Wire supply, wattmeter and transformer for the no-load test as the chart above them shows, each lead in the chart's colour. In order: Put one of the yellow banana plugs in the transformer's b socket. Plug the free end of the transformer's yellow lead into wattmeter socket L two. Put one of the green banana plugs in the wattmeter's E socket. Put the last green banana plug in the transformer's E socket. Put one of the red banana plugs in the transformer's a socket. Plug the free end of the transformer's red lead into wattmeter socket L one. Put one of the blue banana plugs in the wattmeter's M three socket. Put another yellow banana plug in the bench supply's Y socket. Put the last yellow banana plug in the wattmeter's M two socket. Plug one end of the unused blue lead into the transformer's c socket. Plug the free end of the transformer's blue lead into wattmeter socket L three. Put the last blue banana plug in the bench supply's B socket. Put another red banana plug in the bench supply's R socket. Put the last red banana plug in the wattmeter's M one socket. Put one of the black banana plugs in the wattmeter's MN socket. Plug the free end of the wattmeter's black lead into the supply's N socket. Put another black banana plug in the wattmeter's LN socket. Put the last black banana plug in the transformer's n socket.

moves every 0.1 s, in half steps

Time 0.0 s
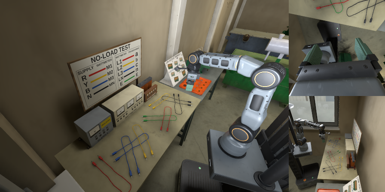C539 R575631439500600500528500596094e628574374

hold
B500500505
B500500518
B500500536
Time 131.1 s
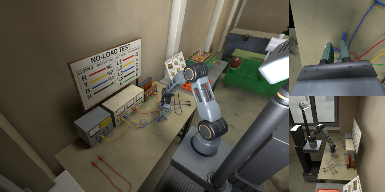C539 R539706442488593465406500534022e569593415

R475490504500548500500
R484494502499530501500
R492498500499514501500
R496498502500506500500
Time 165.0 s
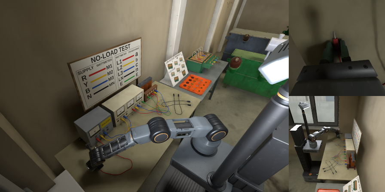C539 R426717351471593524563500577022e517638354

R500502500500500500478
hold
hold
hold
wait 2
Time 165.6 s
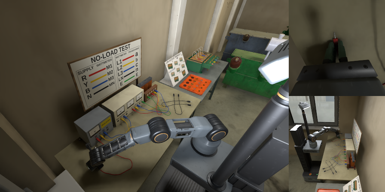C539 R426717351471593524563500577011e517638354

R500502500
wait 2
R501478501
R504450504
R512428519
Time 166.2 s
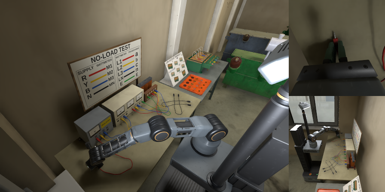C539 R426712351470593524563500578011e518633354

R524428539
R541446567
R558468588
R565484600
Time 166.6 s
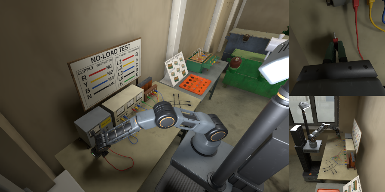C539 R433702361470593524563501578011e523615361

R568490603
R568494603501498499500
R568494603
R568494603
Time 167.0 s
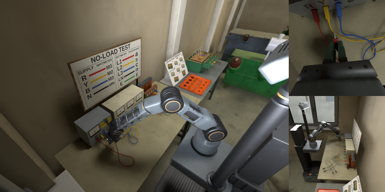C539 R449700386470593524562500578011e531603371

R568494603
R564496601
R555504599500498500500
R531522587
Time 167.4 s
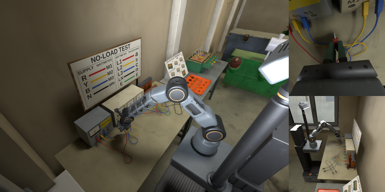C539 R463699408470593523562500579011e538597381

R505538571
R487540546
R485528524
R490514510
